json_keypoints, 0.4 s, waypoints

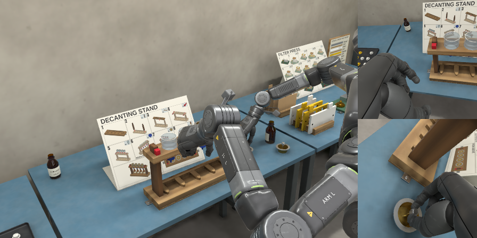R 454 -328 48, 0 0 -100, 50 86 0, 1, tips 15 35 124, 17 57 126, 6 44 70, -10 40 62, -21 40 56. L 440 232 348, 0 -42 -91, -100 0 0, 26, tips 15 -18 124, 15 -75 126, 6 -43 74, -10 -41 66, -22 -39 59. Base. Camera 72 1050 910, 41 -79 -45, -90 -44 -4
{"right": {"points": [454.4, -327.8, 168.2, 448.8, -336.5, 48.2, 459.1, -318.7, 48.2], "thumb": [15.0, 35.0, 124.1], "index": [17.2, 57.2, 125.6], "middle": [6.2, 44.0, 70.5], "ring": [-9.5, 40.4, 62.0], "little": [-20.8, 39.7, 56.4]}, "left": {"points": [439.5, 282.6, 456.5, 416.3, 231.9, 347.7, 462.8, 231.7, 347.8], "thumb": [15.3, -17.9, 124.2], "index": [15.2, -75.3, 125.5], "middle": [6.0, -43.4, 73.7], "ring": [-9.6, -40.6, 65.8], "little": [-21.5, -39.4, 59.4]}, "base": [0.0, 0.0, 0.000]}

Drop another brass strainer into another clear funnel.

{"right": {"points": [454.7, -327.9, 243.8, 449.4, -336.3, 123.8, 459.5, -319.0, 123.8], "thumb": [16.9, 49.7, 119.2], "index": [19.0, 41.9, 120.5], "middle": [6.2, 44.0, 65.6], "ring": [-9.5, 40.3, 57.6], "little": [-20.6, 39.5, 53.2]}, "left": {"points": [439.5, 282.8, 456.4, 416.5, 231.9, 347.7, 462.6, 231.7, 347.8], "thumb": [15.2, -18.0, 124.2], "index": [15.8, -75.2, 125.5], "middle": [5.8, -43.7, 73.5], "ring": [-9.7, -40.6, 65.4], "little": [-21.3, -39.5, 59.3]}, "base": [0.1, 0.0, 0.000]}
